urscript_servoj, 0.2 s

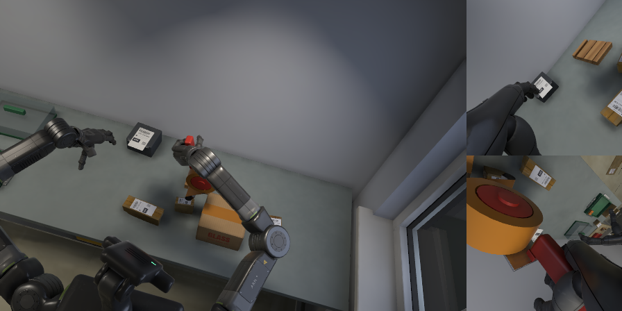R joints 99 21 -62 90 67 -75 -89, 610 -6 395, 96 6 -26, -23 69 -68, 0, tips 7 16 123, 14 29 75, 4 31 75, -9 27 72, -19 28 70. L joints 128 62 -111 96 98 -61 14, 541 310 275, 0 0 -100, -94 35 0, 96, tips 15 27 115, 21 -121 115, 4 -121 116, -13 -121 112, -28 -117 93. Torso joints 245. Base. Camera -202 -169 1387, 63 2 -77, 22 -96 16
servoj([1.7333, 0.3656, -1.0739, 1.5764, 1.1670, -1.3155, -1.5462]) # right
rq_move(255) # right
set_thumb([0.007, 0.016, 0.123]) # right
set_index([0.014, 0.029, 0.075]) # right
set_middle([0.004, 0.031, 0.075]) # right
set_ring([-0.009, 0.027, 0.072]) # right
set_little([-0.019, 0.028, 0.070]) # right
servoj([2.2323, 1.0748, -1.9354, 1.6702, 1.7076, -1.0661, 0.2360]) # left
rq_move(0) # left
set_thumb([0.015, 0.027, 0.115]) # left
set_index([0.021, -0.121, 0.115]) # left
set_middle([0.004, -0.121, 0.116]) # left
set_ring([-0.013, -0.121, 0.112]) # left
set_little([-0.028, -0.117, 0.093]) # left
set_torso([0.245])
set_base([0.000, 0.000, 0.0000])

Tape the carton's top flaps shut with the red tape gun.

servoj([1.6213, 0.5477, -0.9301, 1.6731, 1.2615, -1.1856, -1.5428]) # right
set_thumb([0.005, 0.018, 0.123]) # right
set_index([0.012, 0.028, 0.067]) # right
set_middle([0.005, 0.031, 0.074]) # right
set_ring([-0.010, 0.027, 0.067]) # right
set_little([-0.017, 0.028, 0.068]) # right
servoj([2.2338, 1.0766, -1.9351, 1.6712, 1.7076, -1.0675, 0.2352]) # left
set_thumb([0.015, 0.027, 0.114]) # left
set_little([-0.028, -0.118, 0.092]) # left
set_base([0.000, 0.000, -0.0001])
